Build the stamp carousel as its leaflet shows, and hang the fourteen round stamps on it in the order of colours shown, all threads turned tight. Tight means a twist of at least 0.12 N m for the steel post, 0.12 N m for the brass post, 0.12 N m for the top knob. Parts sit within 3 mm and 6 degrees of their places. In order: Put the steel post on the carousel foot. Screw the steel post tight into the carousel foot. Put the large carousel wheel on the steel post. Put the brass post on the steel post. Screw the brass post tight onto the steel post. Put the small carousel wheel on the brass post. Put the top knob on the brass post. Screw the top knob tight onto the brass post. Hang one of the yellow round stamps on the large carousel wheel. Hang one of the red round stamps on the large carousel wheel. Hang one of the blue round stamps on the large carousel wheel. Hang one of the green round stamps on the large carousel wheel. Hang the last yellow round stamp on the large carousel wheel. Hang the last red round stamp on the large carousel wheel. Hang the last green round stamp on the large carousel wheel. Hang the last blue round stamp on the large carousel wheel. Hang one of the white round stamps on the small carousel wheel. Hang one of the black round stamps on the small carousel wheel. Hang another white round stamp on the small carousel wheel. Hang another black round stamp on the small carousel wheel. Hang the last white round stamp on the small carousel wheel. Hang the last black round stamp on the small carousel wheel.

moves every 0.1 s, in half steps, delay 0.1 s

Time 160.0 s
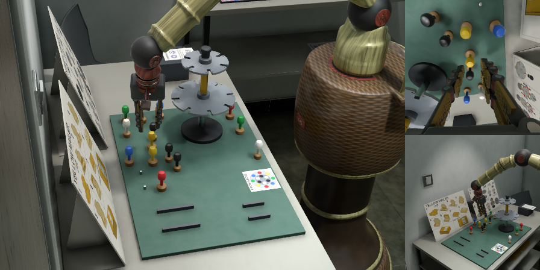C536 R472753608499597526400500496034e553629630

R509518508
R510532512
R506536511
R506536513
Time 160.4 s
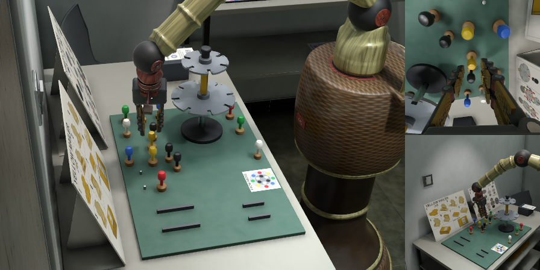C536 R474758609499597526400500495034e553630630

R502528511498500500484
R501514508
R501504504500500500500
R502498502
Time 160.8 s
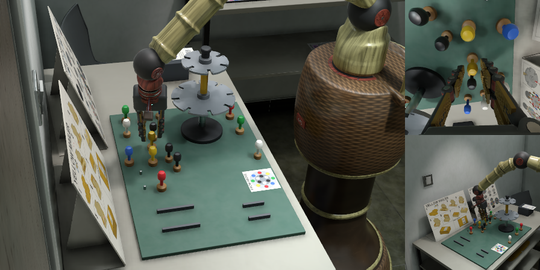C536 R474763610499597525400500495034e551633630

hold
hold
hold
hold
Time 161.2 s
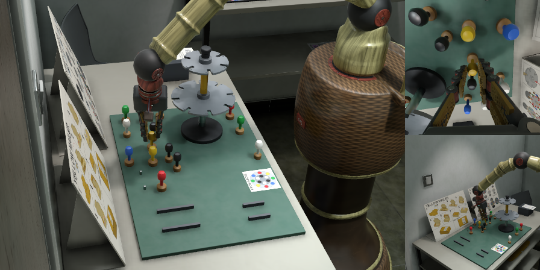C536 R474763610499597526400500495022e551634629

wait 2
R502482498500508500500
R503466496500518500500
R505438495500534500500
R511422504500550500500
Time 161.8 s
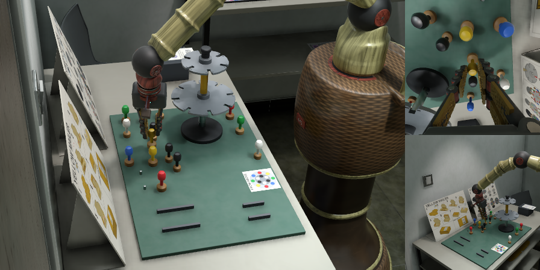C536 R474759609501597526400500503022e551633630

R517418531500560500500
R528430562500562500500
R535444583500560498500
R532452585500556500500
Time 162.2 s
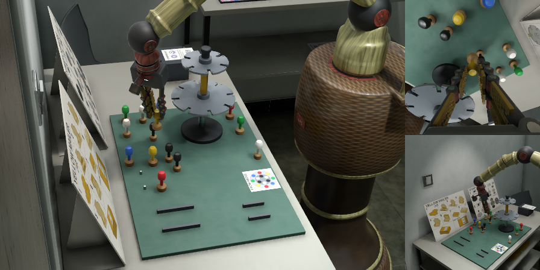C536 R478745616510597523409500542022e554625635

R527464567500544498500
R519476546500530498500
R508488522
R503496509502504500500
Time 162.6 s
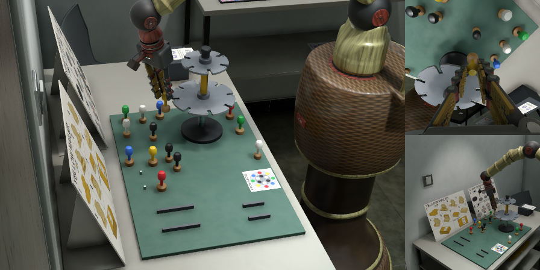C536 R482739628517597519424501565022e556618644

hold
hold
hold
R513494506
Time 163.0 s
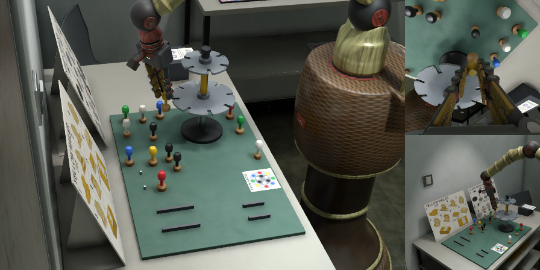C536 R482739629517597520424500565022e557618644

R523496510
R532496514
R536500512
R533502510
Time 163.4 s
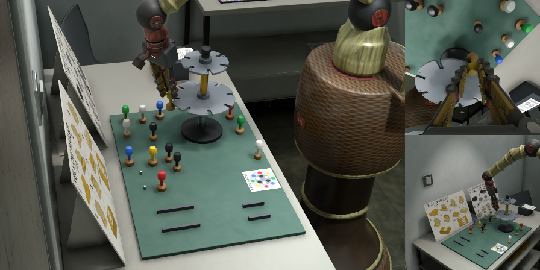C536 R487739630517597520424500565022e559616645

R527504507500500500512
R515502505
R508502503
hold
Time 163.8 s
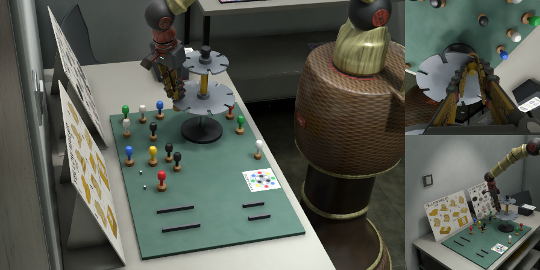C536 R491740631516597520424500565022e562613645

hold
hold
hold
hold
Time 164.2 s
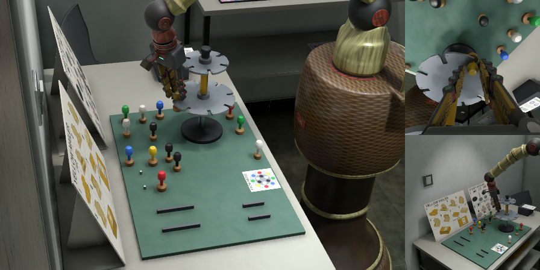C536 R491741631517597520424500565033e562614645

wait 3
R491494490
R479492478
R467490458
R461492443
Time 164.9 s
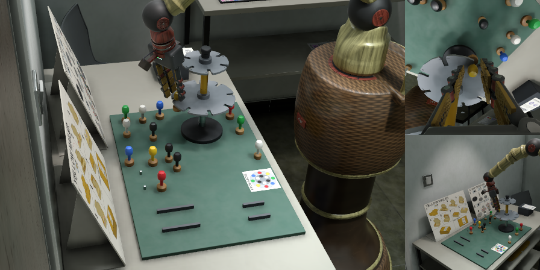C536 R489740629517597520424500565034e561615644

R468498424500496500500
R483510410500492500500
R495518398498488500500
R500524392498486500500
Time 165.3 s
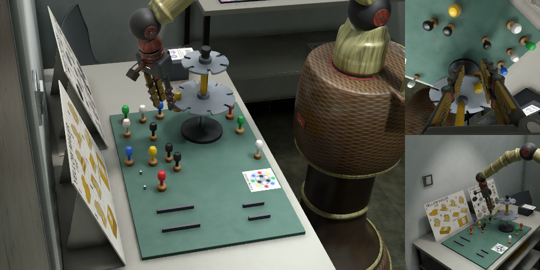C536 R483740614517596520423500563034e556622636

R500524391498486502500
R500526391500486502500
R500524392500488502500
R500526392498488500500
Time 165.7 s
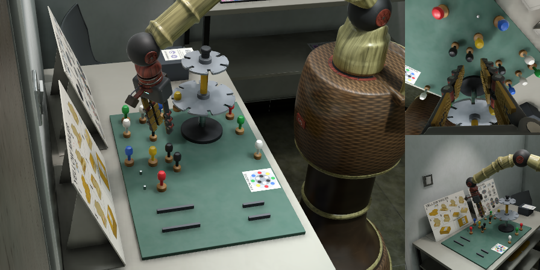C536 R482746592515596522417500556034e554631624

R500524394498488500500
R501522401498488502500
R501516425498490502500
R502510452498492500500
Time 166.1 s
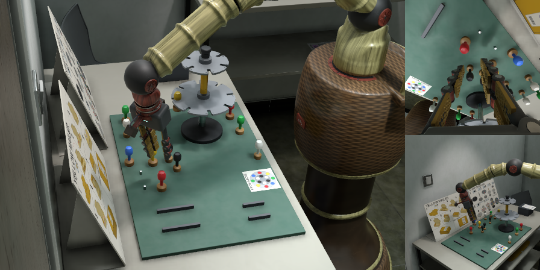C536 R482751570513596523412500548034e553643611

R499502480
hold
hold
hold
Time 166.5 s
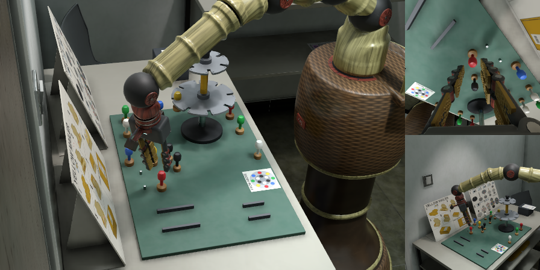C536 R482753563512596523411500545034e552649607

hold
R503506505
R505518507500502502500
R506532511
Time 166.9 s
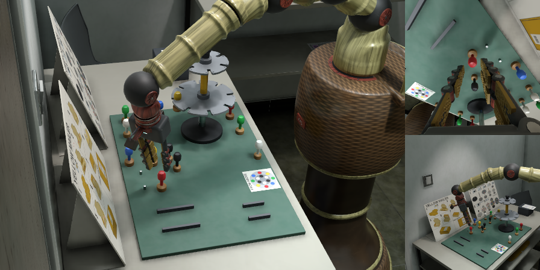C536 R482753563512597523411500545034e552649607

R506536511
R508534512
R507526509500500500484
R505514507
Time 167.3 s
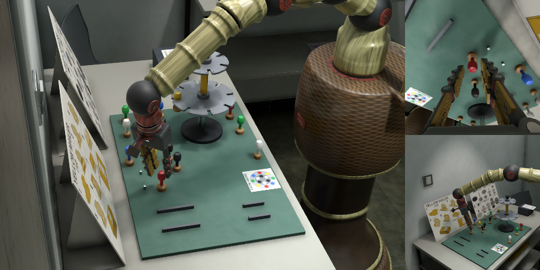C536 R483761565512597523411500546034e552651607

hold
hold
R502496502
hold
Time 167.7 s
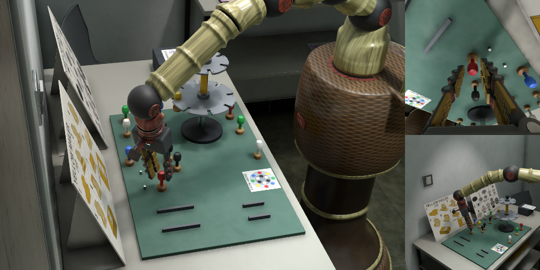C536 R483763565512597523411500546030e552651607

hold
hold
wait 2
R501484504498496502500
R503468507498494502500
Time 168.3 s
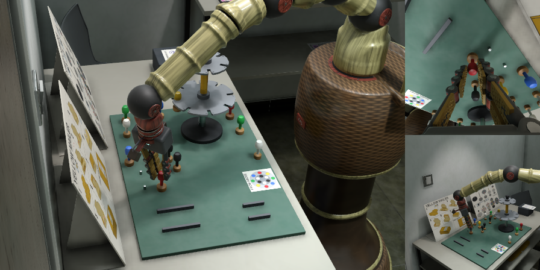C536 R483763565512597523411500546022e551652607

R504446523500490500500
R507436544500488500500
R509436568500484500500
R512440587500482500500
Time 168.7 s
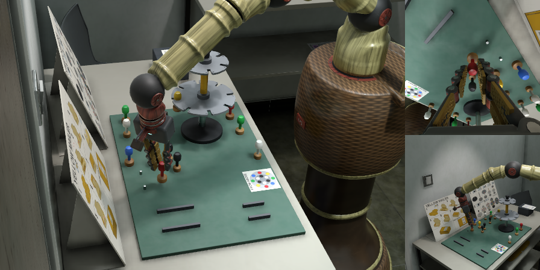C536 R484755569510597523408500540022e554643610

R514448598500482498500
R514448598500482498500
R522456597502482498500
R528462596502482500500
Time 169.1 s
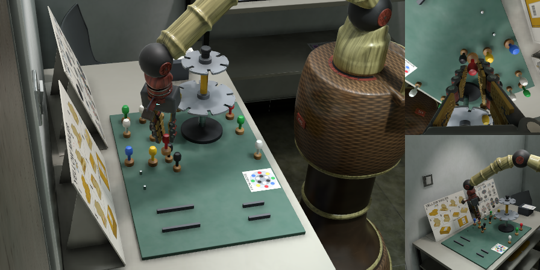C536 R486745587507597523404500529022e559627621

R539474594502482500500
R540480588502484500500
R536490565500488498500
R523494542500492498500
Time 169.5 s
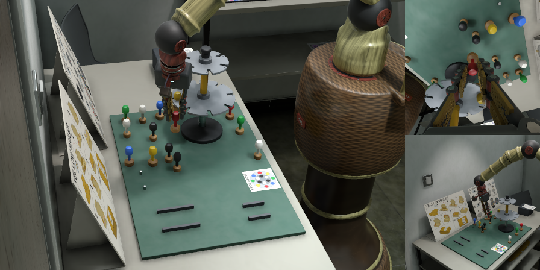C536 R493740605503597525401499517022e567614632

R513498520
hold
hold
hold
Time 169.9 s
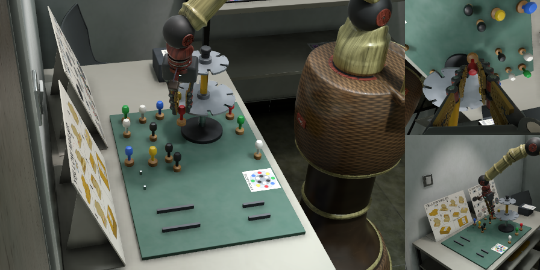C536 R495739611503597525401500513022e569612634

hold
R508496514
R514498523
R519498532
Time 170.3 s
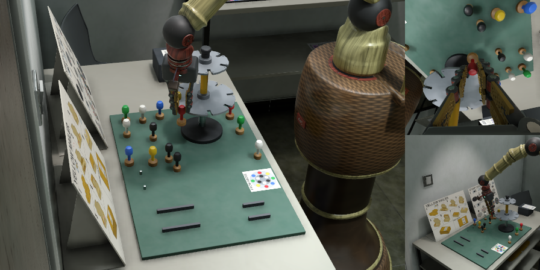C536 R496739611503597525401500513022e569612635

R521498532
R521500532
R516502525500500500512
R509502516
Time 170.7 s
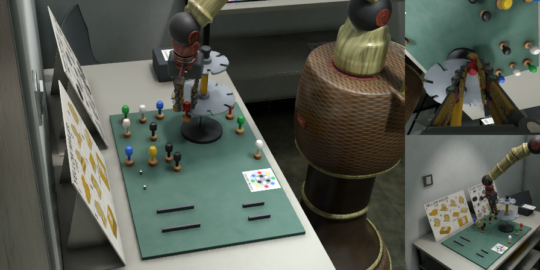C536 R499740617503597525401500513022e572609638

R505502507
hold
R502498502
hold
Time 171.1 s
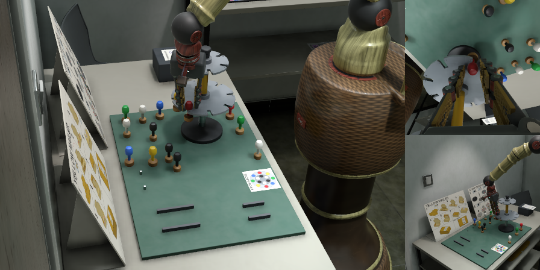C536 R501741618503597525401500513033e572609638

hold
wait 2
R500494490
R496492473
R492490452
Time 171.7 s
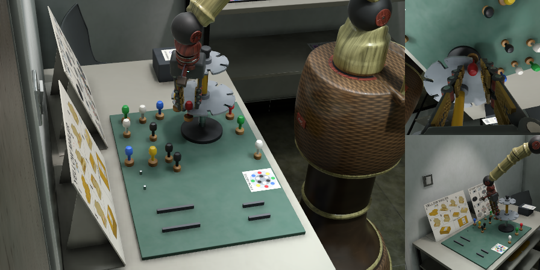C536 R500740617503597525401500513034e572609638

R488492441500494500500
R468500440500480500500
R448512449500462500500
R424524457500446500500
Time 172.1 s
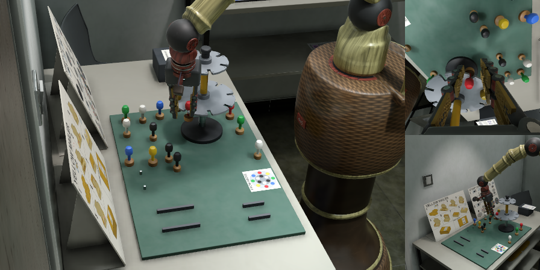C536 R496740605501597526400500505034e570612632

R413530463498434502500
R407534464498430502500
R408532466498428502500
R410530467500430502500
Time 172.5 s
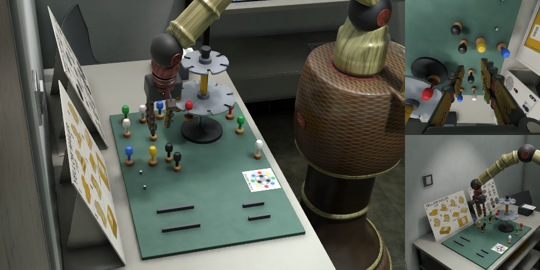C536 R478747597490597524408500462034e562621627

R418528470500436502500
R437520477498452502500
R458514485498468502500
R481502495497482504500
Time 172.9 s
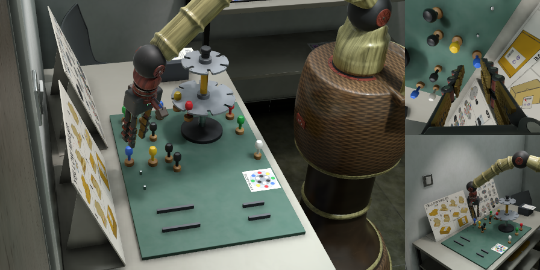C536 R463753591483597519429501429034e555631624

hold
hold
hold
hold
